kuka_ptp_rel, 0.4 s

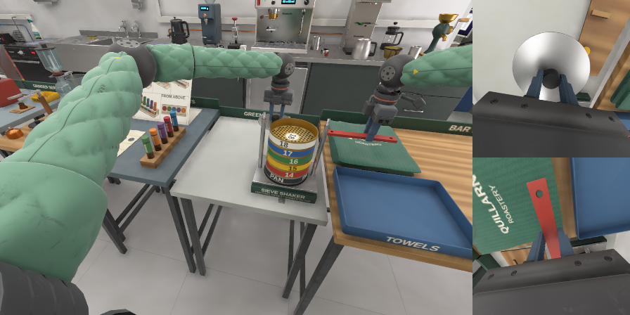R joints 117 28 -124 87 -65 72 129, 880 -131 177, 0 0 -100, -99 -17 0, 25. L joints 102 33 -107 77 102 -82 -135, 943 207 144, 0 0 -100, 5 -100 0, 31. Torso joints 541. Camera 145 36 553, 72 32 -61, 41 -91 0

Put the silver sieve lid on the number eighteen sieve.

R: GRIP(0.5)
L: PTP_REL {A1 5.88, A2 -0.41, A3 2.12, A4 4.63, A5 3.19, A6 -4.93, A7 7.75}
L: GRIP(0.0)
